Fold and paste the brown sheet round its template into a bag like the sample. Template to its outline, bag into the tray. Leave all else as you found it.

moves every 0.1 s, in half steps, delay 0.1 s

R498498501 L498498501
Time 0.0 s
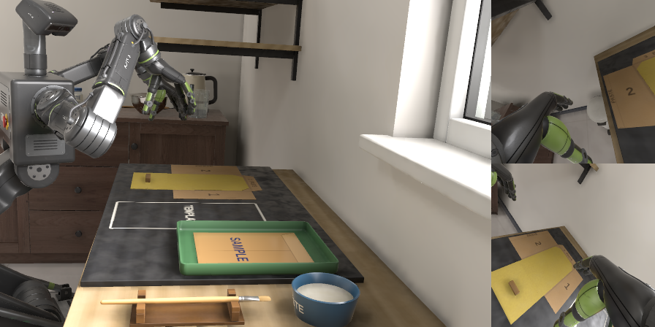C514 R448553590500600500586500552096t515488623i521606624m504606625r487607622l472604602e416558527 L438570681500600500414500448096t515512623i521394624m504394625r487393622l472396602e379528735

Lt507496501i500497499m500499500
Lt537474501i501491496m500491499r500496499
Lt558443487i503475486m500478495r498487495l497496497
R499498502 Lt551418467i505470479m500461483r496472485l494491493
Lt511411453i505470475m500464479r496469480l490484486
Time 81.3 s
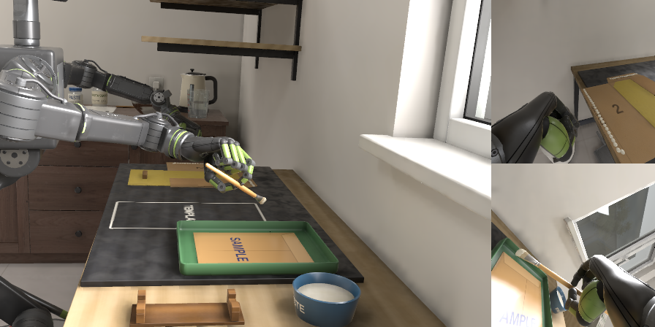C514 R498576492548571449581442495000t517536607i519553608m506545563r489543556l478542551e403540463 L457598693510582444402500482000t521456580i517452625m506456574r490460566l478461560e355542724

R480514427525530500500
R477514428526530503500
R477514428526528503500
R477512428525528500500
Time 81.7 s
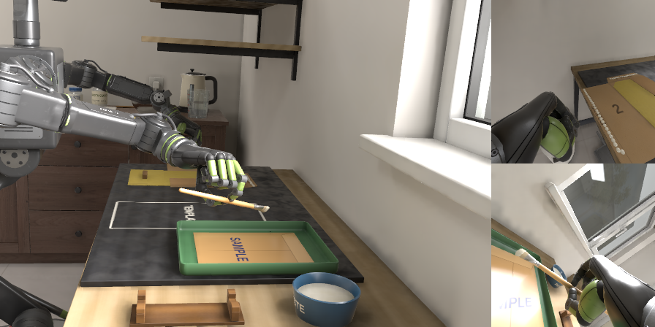C514 R493580477536581454577446466000t518536607i519553608m506545563r489543556l478542551e397534462 L457598693510582444402500482000t521456580i517452625m506456574r490460566l478461560e355542724

R479512428525528500500
R481512431525528500500
R482514433526528503500
R483514438526528503500e486500496
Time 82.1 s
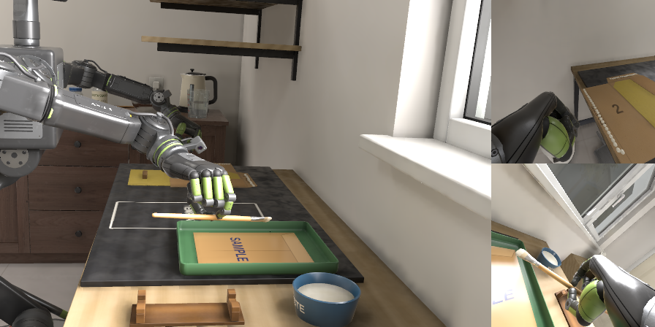C514 R489583463528588463569454444000t518536607i519553608m506545563r489543556l478542551e392529461 L457598693510582444402500482000t521456580i517452625m506456574r490460566l478461560e355542724

R486512443525528500500e488504497
R487512445525528500500e494500498
R485514446524528502500e498500499
R487512445525528500500e502500501
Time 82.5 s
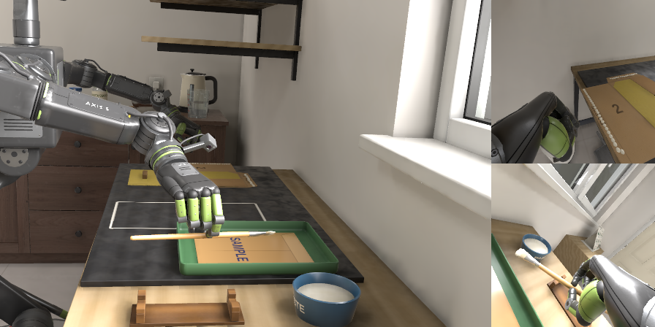C514 R486587451521595476556468424000t518536607i519553608m506545563r489543556l478542551e390529460 L457598693510582444402500482000t521456580i517452625m506456574r490460566l478461560e355542724

R487514447527528501500
R487514447527528501500
R486514449524528502500
R487514453524528502500
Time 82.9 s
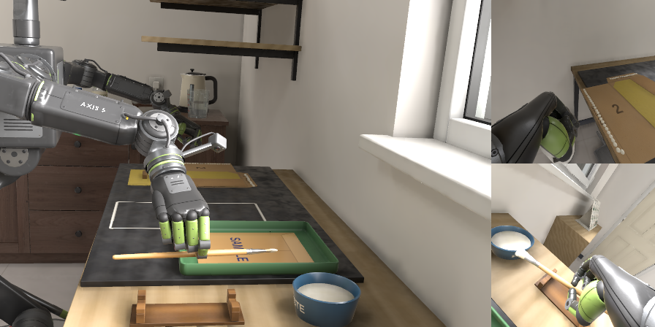C514 R483590440516598491538486409000t518536607i519553608m506545563r489543556l478542551e390529460 L457598693510582444402500482000t521456580i517452625m506456574r490460566l478461560e355542724

R491524464518522501500
R494546476508510500500
R495550486502502501500
R499528496
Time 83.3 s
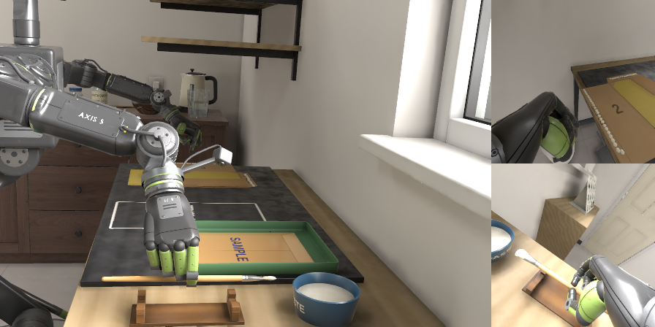C514 R481599432514599502524499403000t518536607i519553608m506545563r489543556l478542551e393531461 L457598693510582444402500482000t521456580i517452625m506456574r490460566l478461560e355542724

hold
hold
R498496501
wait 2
R499496504 L497498503
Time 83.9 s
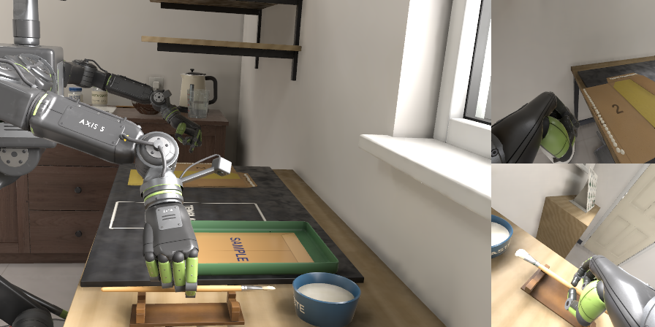C514 R481601431514599502524499403000t518536607i519553608m506545563r489543556l478542551e393531461 L457598693510582444402500482000t521456580i517452625m506456574r490460566l478461560e355542724

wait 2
R498498501
hold
R499500502 L500502500
R499510504 L504514485490500499500
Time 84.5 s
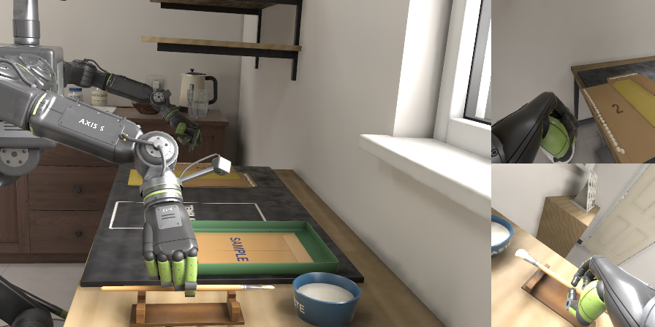C514 R481601432514599502524499403000t518536607i519553608m506545563r489543556l478542551e393531461 L457598694510582444402500482000t521456580i517452625m506456574r490460566l478461560e354542724

R498524508499500502500 L509528465480502497500
R498526508 L513536458478502496500
R499520504499500502500t501513493i504485488 L512536462480500497500
R499510502t500505498i501494496 L508530469486500496500
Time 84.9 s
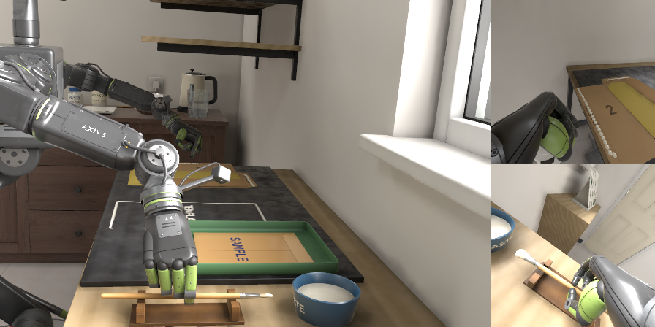C514 R480605433513599502524499403000t518536607i519553608m506545563r489543556l478542551e394532461 L458602688511576436401500483000t521456580i517452625m506456574r490460566l478461560e358545723

Rt500499500i500501500 L504524478
Rt500497501i500503500 L503512482
R498498501t500495501i499505500 L501504482
R498488501t499491499i498514500m500499504r500500503l500499501 L501500488
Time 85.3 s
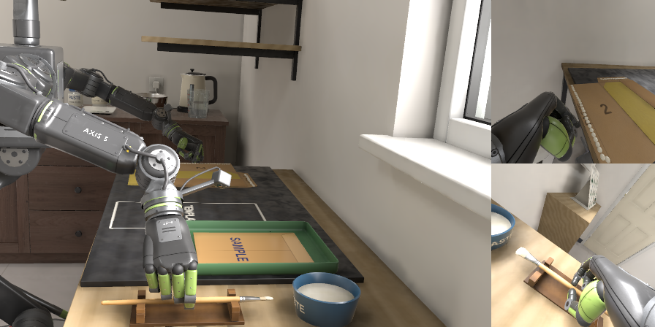C514 R480607433513599502524499403001t518534607i519555608m506545563r489543556l478542551e395533461 L460608681512571430401500483000t521456580i517452625m506456574r490460566l478461560e360549723

R496472499t499491500m500498507r500500504l501498505
R494462500t500496500i499507500m500498508r501496505l501499504 L499498502
R494462500m500500506r500498506l501499506
R496476501t500502500m500500504r500500503
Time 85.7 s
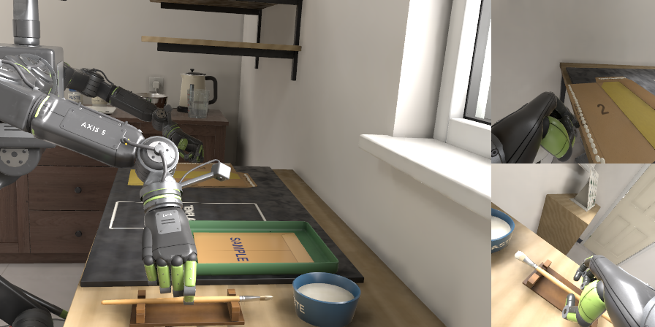C514 R480602433513599502524499403015t517525607i517568608m506543569r490542560l478540554e393531461 L461608680512571430401500483000t521456580i517452625m506456574r490460566l478461560e361549722

R499490502r500501503l500499504
Rm500500502r500500502l500500502
Rr500499503
Rr500500501
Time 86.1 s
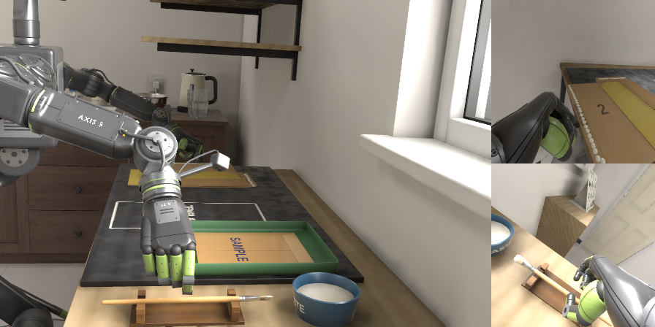C514 R479599433513599502524499403013t517527607i517567608m506543574r490541565l478539559e392530461 L461608680512571430401500483000t521456580i517452625m506456574r490460566l478461560e361549722

R498498501t510505502i499508504m500500505r500500501
Rt533521500i500529510m498508528r500500515l501498504
Rt546539490i502553504m497548550r497518544l497506528
Rt539554476i506564486m497593534r492567551l488537544
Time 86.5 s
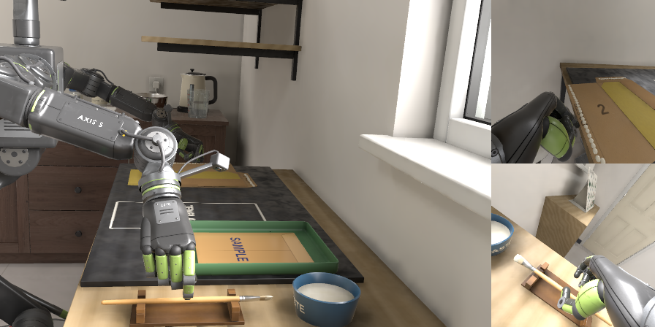C514 R479600433513599502524499403012t538538610i516585617m506545592r490539574l479538562e392530461 L461608680512571430401500483000t521456580i517452625m506456574r490460566l478461560e361549722

Rt513556467i508546480m498596503r493597521l478574527
Rt491542474i508523484m502562481r496581493l482575499
Rt490522484i505506495l494547485
Rt492505498i500496505m501499501r500509493l500513491
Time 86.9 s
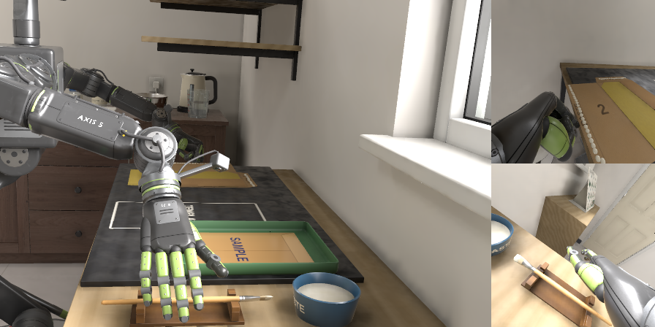C514 R479600433513599502524499403029t562600576i525642599m503646609r483634608l459612594e392530461 L461608680512571430401500483000t521456580i517452625m506456574r490460566l478461560e361549722

Rt497488509i492466524m500462517r501482510l501498502
Rt490473514i490434529m500414505r503435513l506465515
Rt480460510i494417518m502407469r506408481l515430498
Rt468454497m503438451r506427455l517429470
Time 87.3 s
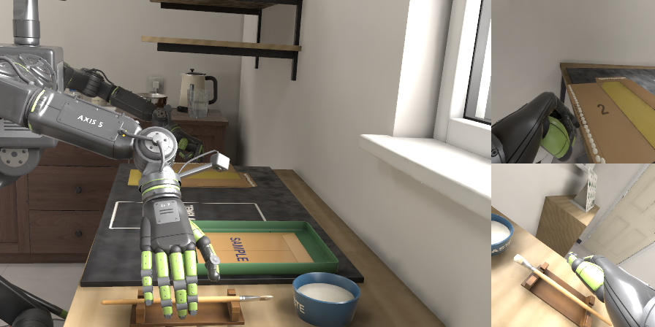C514 R479600433513599502524499403000t552585586i517597626m503584623r485595620l463598602e392530461 L461608680512571430401500483000t521456580i517452625m506456574r490460566l478461560e361549722

Rt475468494i501469497m502478462r504466450l508457457
Rt483480494i500493498l505488473
Rt494494498i500497499m500499495l503500489
Rt499498499i501496499l501500496
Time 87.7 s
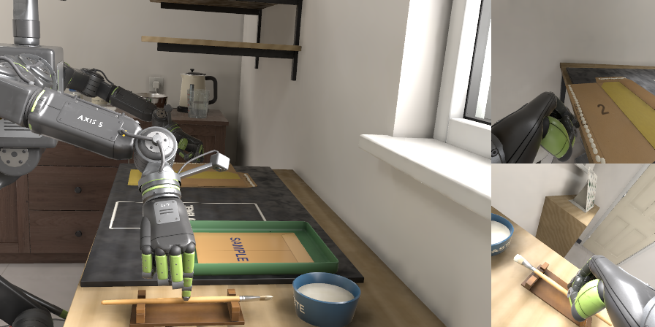C514 R479600433513599502524499403000t523546581i517552626m506543576r490540567l477538563e392530461 L461608680512571430401500483000t521456580i517452625m506456574r490460566l478461560e361549722

Rt498499499 L500488500
Rt499499499i500499500 L502474501
L502468501
Rt499500500 L500468500e499480504
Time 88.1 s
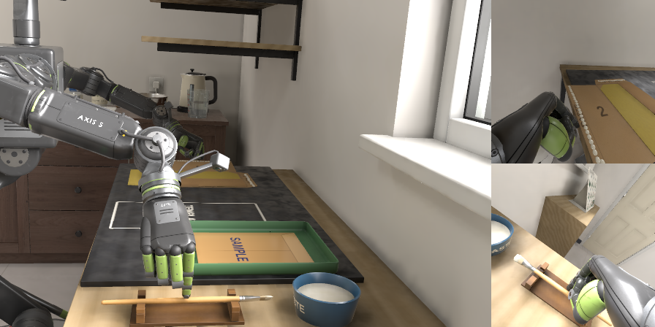C514 R479600433513599502524499403000t522545580i517548625m506544574r490540566l478539560e392530461 L461605680512571431401500483000t521456580i517452625m506456574r490460566l478461560e360548723

Rt499500500 L499468498
R499492504 L501466496
R496464524 L500466492
R495434552 L501464490
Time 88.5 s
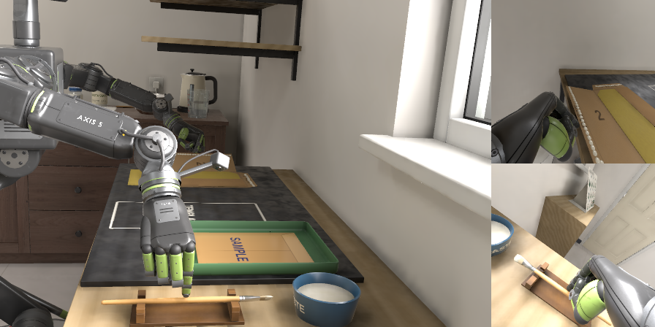C514 R479599433513599502524499403000t521545580i517548625m506544574r490540566l478539560e392531461 L461598679512571431401500483000t521456580i517452625m506456574r490460566l478461560e360544723

R496430571500498500500 L501464488
R500446579500492500500 L502464484
R505472582498480499500 L503462480
R511490585498468499500 L505460474
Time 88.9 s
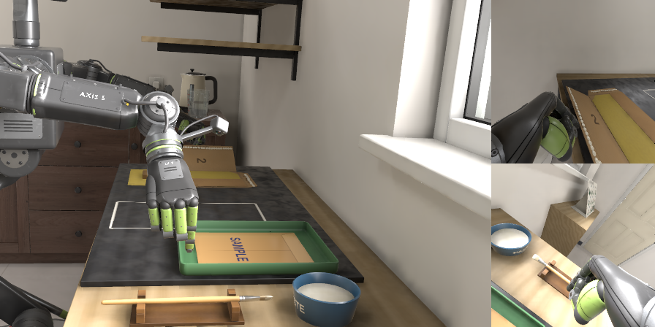C514 R479586448513599502528498404000t521545580i517548625m506544574r490540566l478539560e389529460 L461590675512571431401500483000t521456580i517452625m506456574r490460566l478461560e360542724

R515498595499462498500 L506462469
R516500603497462497500 L508464463
R515502609497462497500 L508468454
R515502609496462499500 L509472449
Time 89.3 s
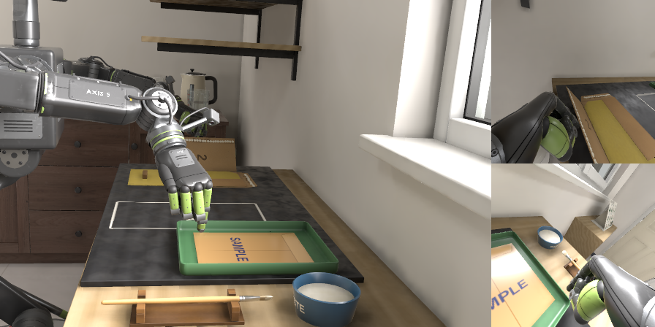C514 R482585469514599503553495415000t521545580i517548625m506544574r490540566l478539560e389529460 L463583668512571431401500483000t521456580i517452625m506456574r490460566l478461560e361539724

R515500607496464499500 L510478445505504497500e532482496
R515500607499464498500 L509484440513506497500e539478492
R517502608499462498500 L510490438518508494500e546484489
R515502607497462497500 L511496441520508495500e549490488
